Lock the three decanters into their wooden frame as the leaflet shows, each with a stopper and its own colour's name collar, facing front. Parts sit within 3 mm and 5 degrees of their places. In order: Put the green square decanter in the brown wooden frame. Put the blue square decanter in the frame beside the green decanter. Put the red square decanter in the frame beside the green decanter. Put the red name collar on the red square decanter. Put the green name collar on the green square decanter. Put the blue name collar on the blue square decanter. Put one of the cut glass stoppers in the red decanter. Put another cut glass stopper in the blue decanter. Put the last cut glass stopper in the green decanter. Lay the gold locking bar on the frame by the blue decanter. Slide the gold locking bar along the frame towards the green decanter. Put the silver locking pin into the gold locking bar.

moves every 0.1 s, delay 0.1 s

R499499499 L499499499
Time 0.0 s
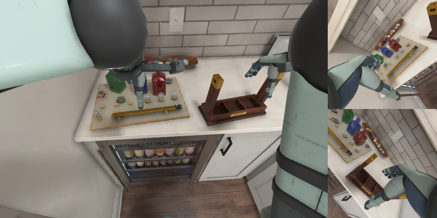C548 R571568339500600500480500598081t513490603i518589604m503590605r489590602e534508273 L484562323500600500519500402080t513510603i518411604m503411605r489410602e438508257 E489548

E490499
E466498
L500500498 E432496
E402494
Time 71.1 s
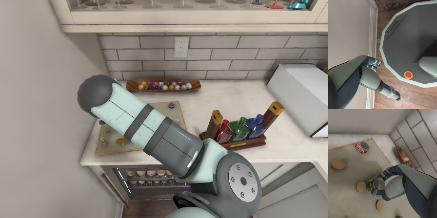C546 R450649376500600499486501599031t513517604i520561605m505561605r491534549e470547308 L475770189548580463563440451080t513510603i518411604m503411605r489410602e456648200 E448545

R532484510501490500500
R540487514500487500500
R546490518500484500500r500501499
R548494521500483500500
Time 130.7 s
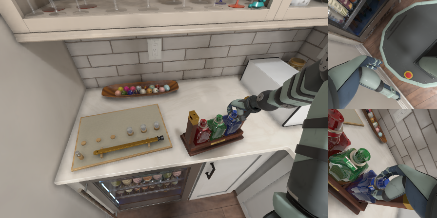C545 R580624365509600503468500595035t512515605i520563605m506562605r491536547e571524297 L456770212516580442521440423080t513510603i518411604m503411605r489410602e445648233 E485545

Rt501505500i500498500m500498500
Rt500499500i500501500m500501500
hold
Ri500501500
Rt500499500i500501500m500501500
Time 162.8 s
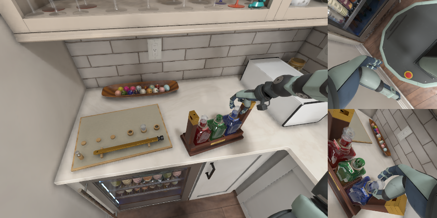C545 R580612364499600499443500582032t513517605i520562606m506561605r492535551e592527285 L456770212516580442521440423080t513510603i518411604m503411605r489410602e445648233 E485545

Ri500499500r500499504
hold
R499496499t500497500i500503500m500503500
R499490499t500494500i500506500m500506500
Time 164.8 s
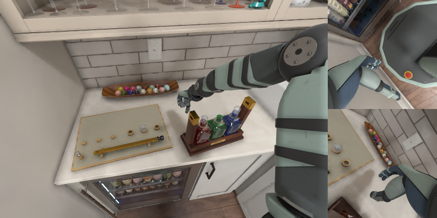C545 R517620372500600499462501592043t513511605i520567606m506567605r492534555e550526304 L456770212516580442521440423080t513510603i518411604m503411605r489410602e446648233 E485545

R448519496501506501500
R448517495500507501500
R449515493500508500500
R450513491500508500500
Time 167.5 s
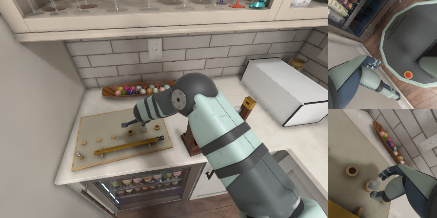C545 R474645367499600499483501598043t513511605i520567606m506567605r492534555e515548307 L456770212516580442521440423080t513510603i518411604m503411605r489410602e446648233 E485545

R501510499
hold
R501501499
hold
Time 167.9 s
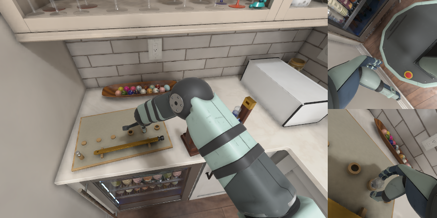C545 R474648367499600499483501598043t513511605i520567606m506567605r492534555e514550308 L456770212516580442521440423080t513510603i518411604m503411605r489410602e446648233 E485545

Rt500504500i500496500m500496500
Rt500505500i500494500m500495500
Rt500505500i500494500m500495500
Rt500505500i500493500m500495500
Rt500504500i500493500m500495500
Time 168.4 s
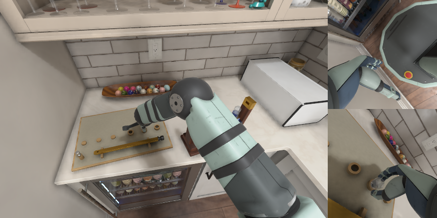C545 R474648367499600499483501598032t513516605i520560606m506561605r492534555e514550308 L456770212516580442521440423080t513510603i518411604m503411605r489410602e446648233 E485545

Rt500504500i500493500m500495500
Rt500504500i500499499m500495500
Rt500502500m500495500
Rt500499500m500494500
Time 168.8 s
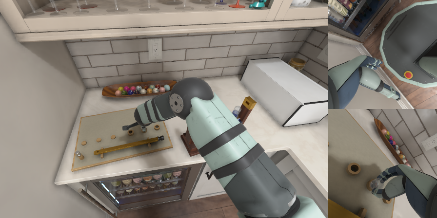C545 R474648367499600499483501598025t513519605i520558606m506556606r492534555e514550308 L456770212516580442521440423080t513510603i518411604m503411605r489410602e446648233 E485545

Rt500506499i499493499m500497499
Rt501513497i499491498m499496497r500500498
Rt501516496i499491498m499495497
Rt501514497r500500497
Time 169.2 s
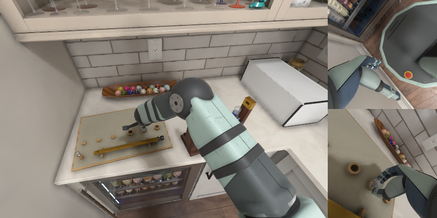C545 R474648367499600499483501598022t512520604i520556605m505555605r492534554e514550308 L456770212516580442521440423080t513510603i518411604m503411605r489410602e446648233 E485545

Rt501513497
Rr500500498
Rr500500498
hold
R501496499m500496499r500500498
R501490499
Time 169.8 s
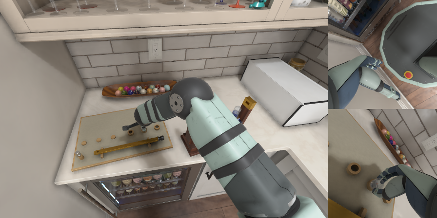C545 R474648367499600499483501598022t512520604i520556605m505555605r492534550e515550308 L456770212516580442521440423080t513510603i518411604m503411605r489410602e446648233 E485545

R502484499r500501498
R504478500500499500500
R511479502500497500500
R521484505500494500500
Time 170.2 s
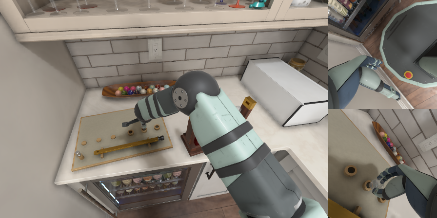C545 R476640368500600499481501598022t512520604i520556605m505555605r492535548e518544307 L456770212516580442521440423080t513510603i518411604m503411605r489410602e446648233 E485545

R533488507500490500500t502512497r500501499
R543487510501487500500
R549484510501486500500
R551481508500486500500
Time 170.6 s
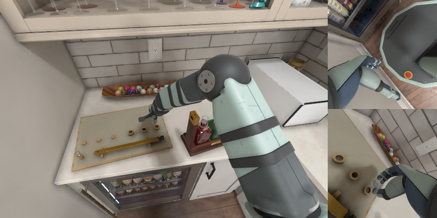C545 R493634372500600500464500593022t512520604i520556605m505555605r492536547e532536308 L456770212516580442521440423080t513510603i518411604m503411605r489410602e446648233 E485545

R550479506500487500500
R549477505500489500500
R548474504500491500500
R548472502500493500500t502513497i498491498
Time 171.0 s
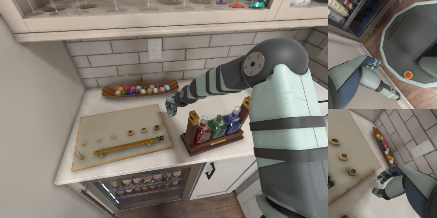C545 R514625374499600500448500586022t512520604i520556605m505555605r492536547e551529306 L456770212516580442521440423080t513510603i518411604m503411605r489410602e446648233 E485545

R547471499500494499500
R547472495499495499500
R547474490499497500500t502516496i499490497m500494498e536489480
R547477485500498500500t503517495i499489496
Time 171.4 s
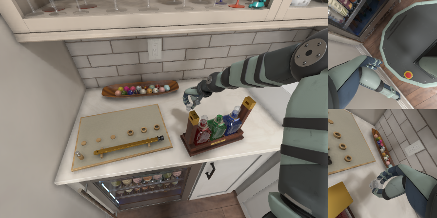C545 R535613373500600500442500582022t512521604i520556606m505555605r492536547e566523298 L456770212516580442521440423080t513510603i518411604m503411605r489410602e446648233 E485545

R546481480
R544484475i498489497
R539488474499501500500
R532491476
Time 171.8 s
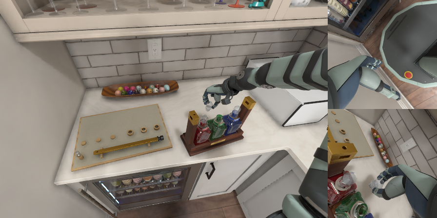C545 R553606364499600500442500581022t513521604i520556606m505554605r492536547e578519287 L456770212516580442521440423080t513510603i518411604m503411605r489410602e445648233 E485545

R523494482500501499500t501511497i499490497m500496498r500501499
R515496488500501499500
R507497493
R502498497i498491498m500497499
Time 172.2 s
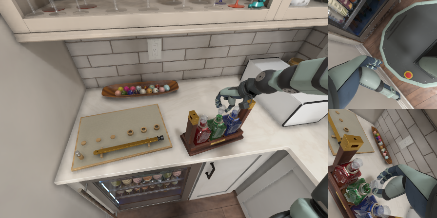C545 R561605358500600500443500582022t512520604i521556605m505554605r492537546e582517281 L456770212516580442521440423080t513510603i518411604m503411605r489410602e445648233 E485545

hold
hold
hold
hold
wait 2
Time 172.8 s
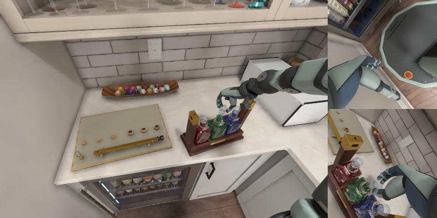C545 R561605358500600500443500582022t512520604i520556606m505554605r492537546e582517281 L456770212516580442521440423080t513510603i518411604m503411605r489410602e446648233 E485545

R498499498
hold
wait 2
R499502498500501501500
R499505498500501502500
